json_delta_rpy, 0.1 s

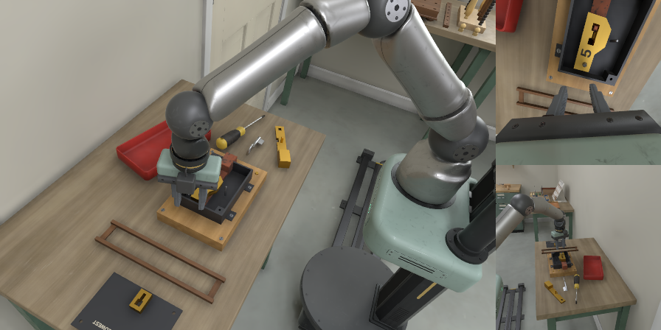R 503 380 90, 0 0 -100, -94 -35 0, 39. Camera 268 756 665, 22 -66 -72, -90 -43 12

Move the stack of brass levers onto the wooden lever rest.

{"arm": {"position": {"x": 0.5, "y": -11.8, "z": -1.1}, "rotation": {"roll": -0.1, "pitch": 0.0, "yaw": -4.0}}}
